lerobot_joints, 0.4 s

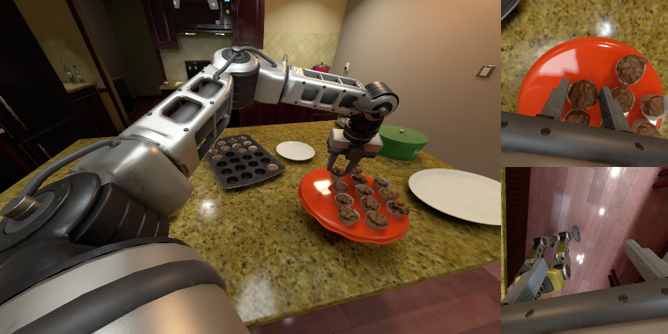R joints 10 136 15 99 140 -104 17, 300 -356 396, 0 0 -100, 0 -100 0, 110. L joints 111 29 -115 78 -83 78 81, 564 201 148, 19 15 -97, 58 -81 -1, 43. Torso joints 465. Base. Head 49 35. Camera 97 66 441, 53 62 -58, 76 -65 0
{"right_j1.pos": 9.8, "right_j2.pos": 135.7, "right_j3.pos": 15.4, "right_j4.pos": 98.6, "right_j5.pos": 140.4, "right_j6.pos": -103.7, "right_j7.pos": 17.5, "right_grip.pos": 100, "left_j1.pos": 110.9, "left_j2.pos": 29.3, "left_j3.pos": -115.1, "left_j4.pos": 78.4, "left_j5.pos": -83.2, "left_j6.pos": 78.2, "left_j7.pos": 81.5, "left_grip.pos": 39, "t1.pos": 465.3, "forward.pos": 0.0, "left.pos": 0.0, "turn_left.pos": 0.0, "pan.pos": 49.3, "tilt.pos": 35.5}

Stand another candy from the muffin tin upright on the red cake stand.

{"right_j1.pos": 9.7, "right_j2.pos": 135.7, "right_j3.pos": 15.4, "right_j4.pos": 98.6, "right_j5.pos": 140.4, "right_j6.pos": -103.7, "right_j7.pos": 17.5, "right_grip.pos": 100, "left_j1.pos": 109.5, "left_j2.pos": 29.3, "left_j3.pos": -115.5, "left_j4.pos": 78.8, "left_j5.pos": -84.2, "left_j6.pos": 76.7, "left_j7.pos": 82.2, "left_grip.pos": 37, "t1.pos": 465.4, "forward.pos": -0.3, "left.pos": 0.0, "turn_left.pos": 0.0, "pan.pos": 49.3, "tilt.pos": 35.5}
